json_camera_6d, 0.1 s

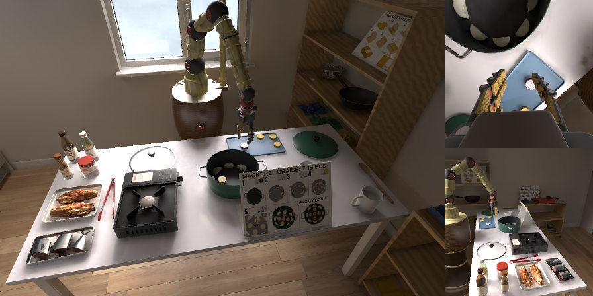R 128 -60 1447, 0 78 62, -79 -38 48, 63. Base. Camera 1022, -1 -77 -63
{"arm": {"position": [0.128, -0.060, 1.447], "rotation": [-0.618, 0.489, -0.616, -0.786, -0.384, 0.484], "gripper": 0.063}, "base": [0.000, 0.000, 0.000]}

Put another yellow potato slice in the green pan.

{"arm": {"position": [0.162, -0.078, 1.499], "rotation": [-0.618, 0.498, -0.609, -0.786, -0.384, 0.484], "gripper": 0.063}, "base": [0.000, 0.000, 0.000]}
